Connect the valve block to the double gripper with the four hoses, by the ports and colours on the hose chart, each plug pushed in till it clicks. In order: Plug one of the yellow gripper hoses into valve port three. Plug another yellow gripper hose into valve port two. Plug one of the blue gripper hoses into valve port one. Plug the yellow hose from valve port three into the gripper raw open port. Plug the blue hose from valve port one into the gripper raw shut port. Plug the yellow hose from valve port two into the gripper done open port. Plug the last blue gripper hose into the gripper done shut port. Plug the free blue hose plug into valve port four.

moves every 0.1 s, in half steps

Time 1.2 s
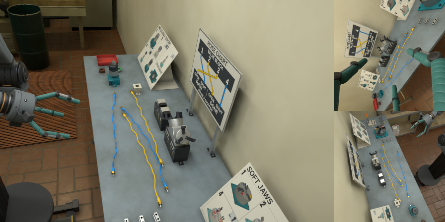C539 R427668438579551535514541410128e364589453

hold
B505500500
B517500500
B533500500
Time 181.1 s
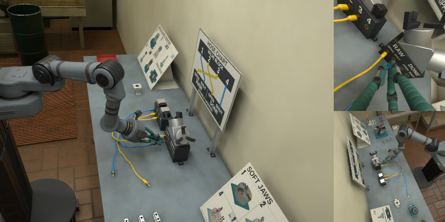C539 R512740488574560529556420522015e458637466

R514500504500502500500
R514500504
R515500506500500498500
R519500507
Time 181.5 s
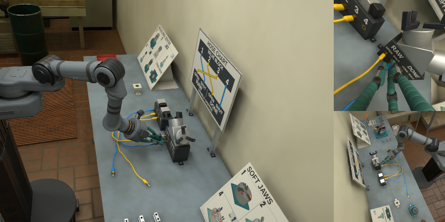C539 R514741489574561528557421521015e458637468

R525500510
R525498510501498496500
R529498511501498494500
R534498514
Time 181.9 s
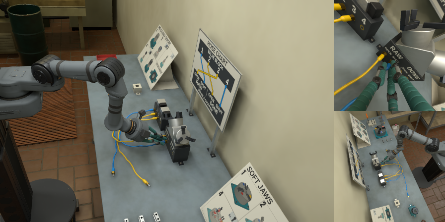C539 R516741489574561528558421520015e459637469

R534496514
R536496516
R528500513
R526502512
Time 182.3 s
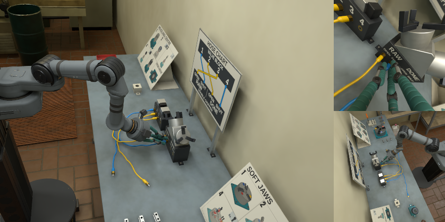C539 R517741489574562528558421520015e459637470

R519500509
R509500506499498496500
R500500502498498498500
R492500499
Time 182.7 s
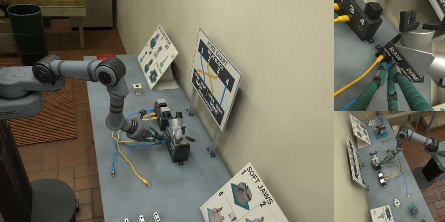C539 R517741489574561528557421521015e459637470

R492500499500498500500
hold
hold
hold
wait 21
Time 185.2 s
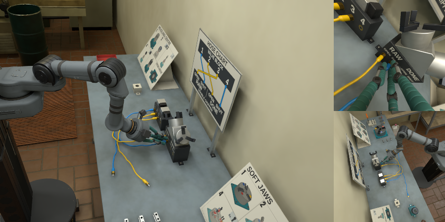C539 R517741489575560528556420522015e459637469

hold
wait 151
R492500501500500502510
R494500501500500502508
R494498499
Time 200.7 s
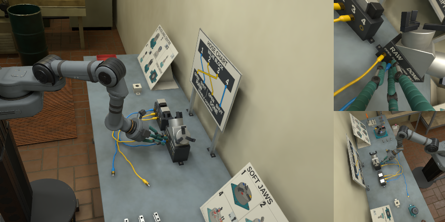C539 R516741489574561528557421522022e459637469

hold
R496494497
R491486494
R482472487500502502500
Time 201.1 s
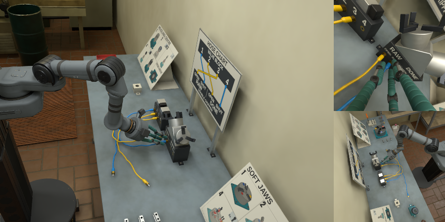C539 R515739489574561528557421522024e458635469

R475460478499506504514
R467456464498516510500
R465460454496524515500
R466470446494532523500
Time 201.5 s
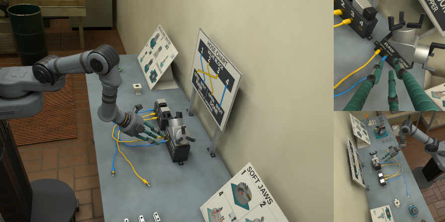C539 R508730481572567519565425516038e452622469

R469480440496538528500
R473490437500544528500
R478498434500548524500
R480502432499548516500
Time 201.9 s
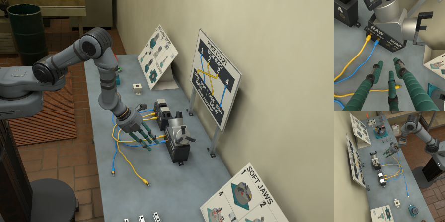C539 R502727467560580497580440494038e446611474

R480506432499550506500
R482512434497550491500
R486518433493548483500
R488524437487546480500
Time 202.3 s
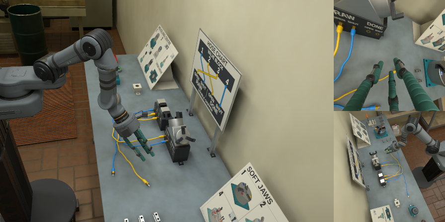C539 R498730453558577474570437467038e447614475

R489530444483542477500
R491538456483536479500
R495542467485530481500
R497540481488524488500
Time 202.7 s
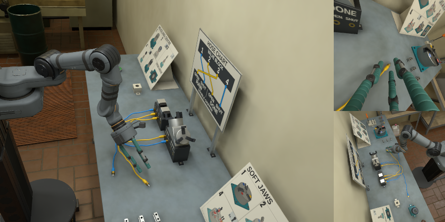C539 R497737443559565451549424458038e453631478

R497534491491516493500
R498522498495510495500
R500512500
R502506500498502500500
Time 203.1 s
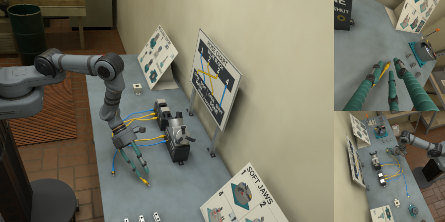C539 R496742441557560444542420457038e456639482

hold
hold
hold
R501506492500500500497
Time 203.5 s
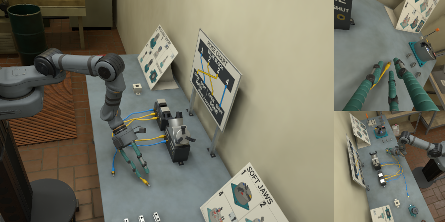C539 R497743442557560443542420458038e456640482

R502514484500500500492
R503520482
R502524486502500500494
R502522490
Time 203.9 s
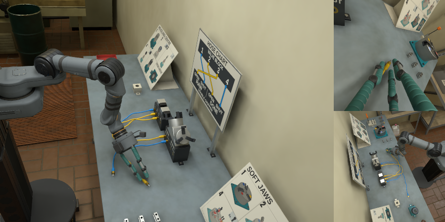C539 R497747438557560444542420457026e457643479

R499520496500500500495
R500514498
R500510500
hold
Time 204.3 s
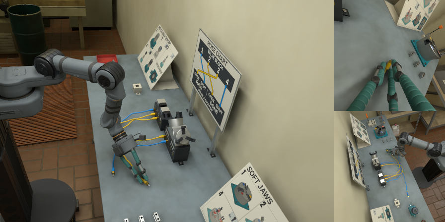C539 R497750438557560443542420458021e457647478

R500506500502500502478
hold
R502506502500500500500
hold
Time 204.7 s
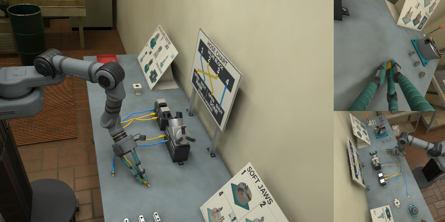C539 R497750437556560443542420458016e457647478

hold
R502506500
hold
hold
hold
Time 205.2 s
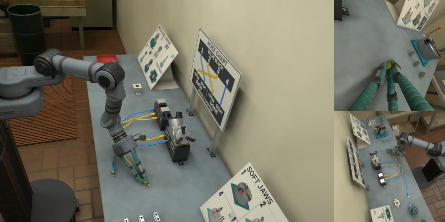C539 R497750438557560443542420458015e457647478

hold
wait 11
R502492500
R502474502502498500500
R501452504504492503500
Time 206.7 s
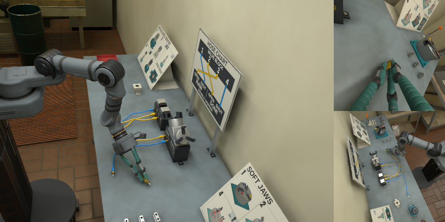C539 R497746438557561445543421457015e457644478

R499438508507482507500
R501436518512472514500
R505442531515464519500
R507456544515460523500
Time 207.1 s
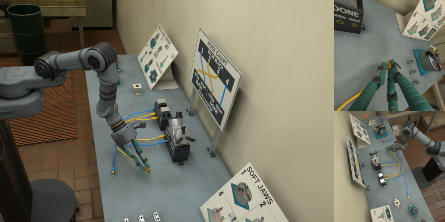C539 R498733443560571463561430462015e450624473

R510470554513458522500
R512482563509456518500
R514494565504454511500
R518502564502452500500
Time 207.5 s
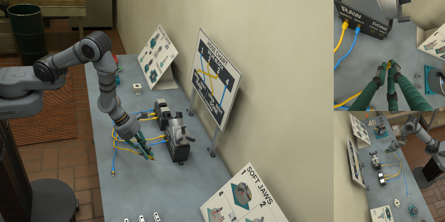C539 R501730457560579486577439483015e446613472

R521506562499454492500
R523512560501456484500
R525518559501458478500
R530524551502462474500
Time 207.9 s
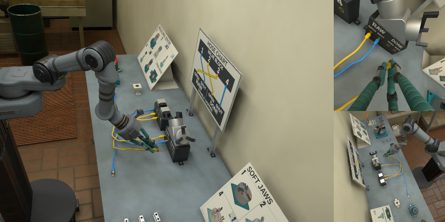C539 R506733470570571506570429507015e450620467

R534528542504466476500
R532530529505472483500
R527530520504478486500
R519522511503486492500
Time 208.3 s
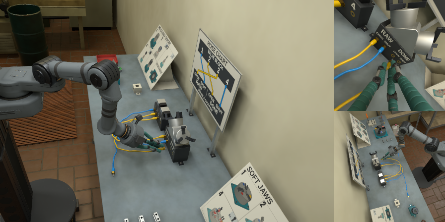C539 R512739475576561522559421517015e454634460

R509514506501494496500
R504506503
R502502502500498500500
hold
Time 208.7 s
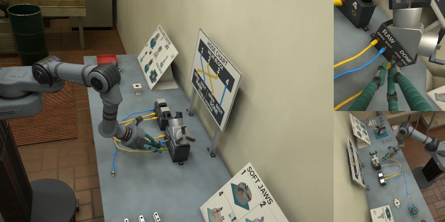C539 R513740476576560524558420518015e455637459

hold
hold
R500500500
hold
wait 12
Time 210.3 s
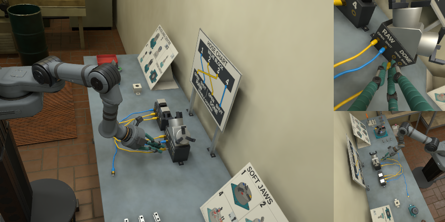C539 R513740476576560524558420518015e455637459

R506500503
R510500504500502500500
R512500504
R512500504
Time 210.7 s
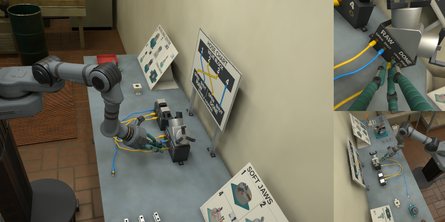C539 R515741477576561524558420518015e456637460

R512500504
R512500504
R514500504
R517500507
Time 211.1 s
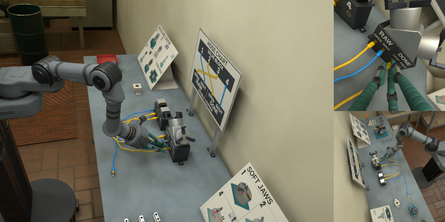C539 R517741477576561524558421517015e456637462

R523500508
R525500510501498496500
R529496511
R534496514
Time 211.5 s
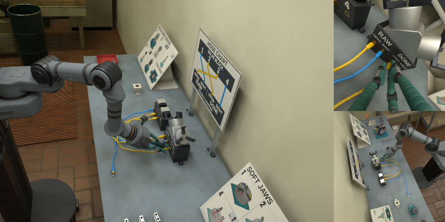C539 R518741477575562524559421517016e457637463

R536498514499498492500
R536498514
R534496514
R534496514
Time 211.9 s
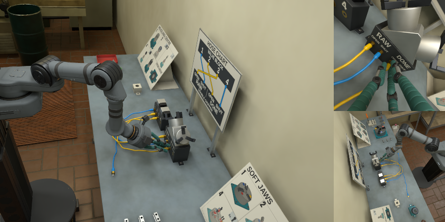C539 R521741478576561523558421517016e457637464

R532500513
R524502512
R515500508499498496500
R505500505498498498500
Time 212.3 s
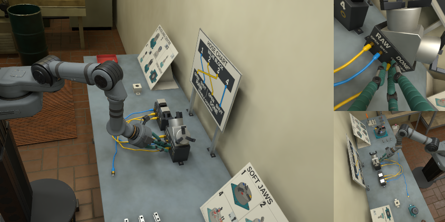C539 R521741478576561523558421518016e458637464

R496500499
R488500496500500500500
R488500496500500502500
hold
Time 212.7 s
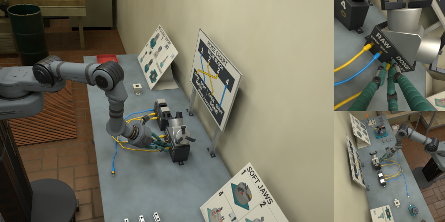C539 R521741478576561523558420518016e457637463

hold
hold
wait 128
R488500496500500502510
R490500496500500502508
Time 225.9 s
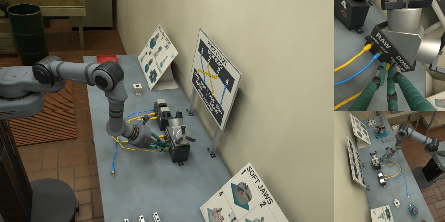C539 R520741478576560523558420519016e457637463

hold
R496496497
R496494499
R490486496500502502500
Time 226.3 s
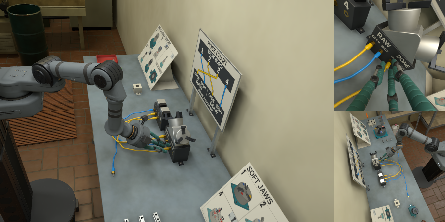C539 R519740478576561523558421518024e457636463

R477472492500504502500
R465462488499508504514
R456460485499518508500
R447462479498530514500
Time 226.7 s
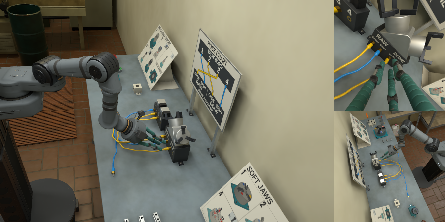C539 R512732475575564517562423514030e452626464

R443470477499540522500
R443480477500546526500
R443490477502550527500
R445494477502552527500
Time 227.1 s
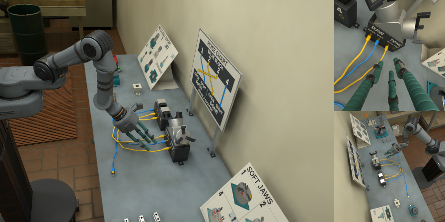C539 R499727469564576494576435491038e446612476

R447498477504554523500
R447500477505554517500
R447502475502556511500
R447504477499558504500
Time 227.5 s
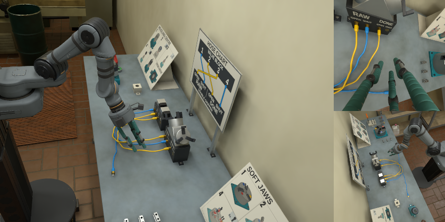C539 R487727464547584474573446458038e442607486

R445508477494558497500
R445510477489556492500
R445512477483554489500
R445516477480552487500e534552554
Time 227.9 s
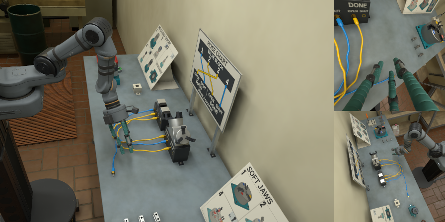C539 R475729459536579451547439436038e444611496

R449524480476550488500e541568559
R454532481473548490500
R464538486475542492500
R471540491479536495500
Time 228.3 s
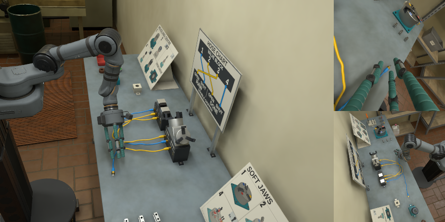C539 R466735454521566428519425436038e452627507

R481538495486528498500
R492532499492518499500
R498522500494510499500
R500512500498506500500
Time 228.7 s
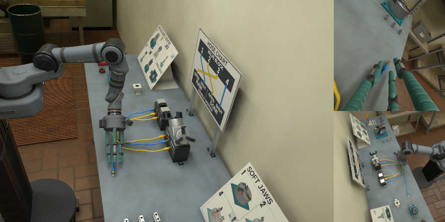C539 R463742453511560421508420440038e456638512

hold
R500502500
hold
hold
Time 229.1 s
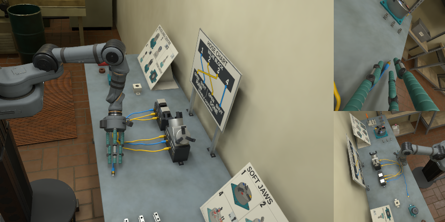C539 R463743454510560421508420440038e456639512

R497506493500498500497
R494514485500496500492
R493522483
R492524485500498498494
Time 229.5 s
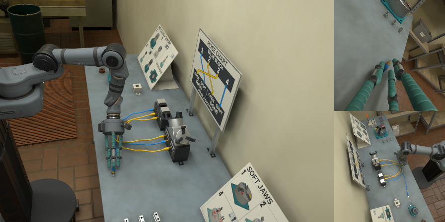C539 R462746451511560421509420440029e457642509

R495522491
R498520498500498500495
R500516498
R500512500500500500500
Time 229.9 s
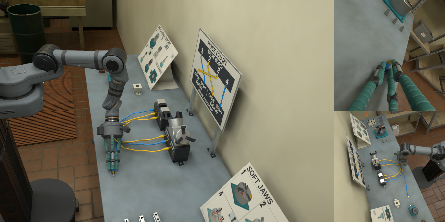C539 R462749450512560421509420441022e457646507

hold
R502510498502500500478
hold
R504510499
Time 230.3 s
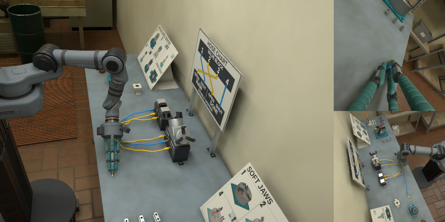C539 R461750450512560421509420441017e457647508

hold
hold
hold
hold
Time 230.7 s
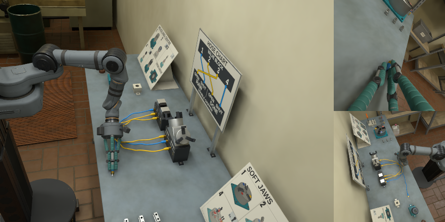C539 R461750450512560421509420441016e457647508

hold
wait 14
R504494499
R504478499
R504454499504490501500
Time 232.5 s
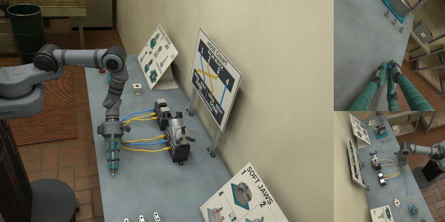C539 R462746450513561422510421440016e457644507

R508438501508478501500
R519438505515468504500
R531446507521462507500
R543460509523460510500
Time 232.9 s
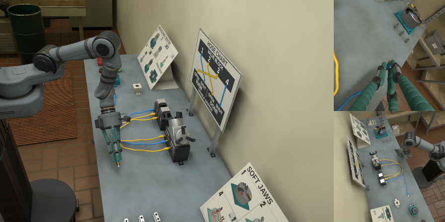C539 R467734451529571436529429435016e451625499

R551472510522458512500
R552484514520456513500
R552490514520454513500
R556494515517452511500
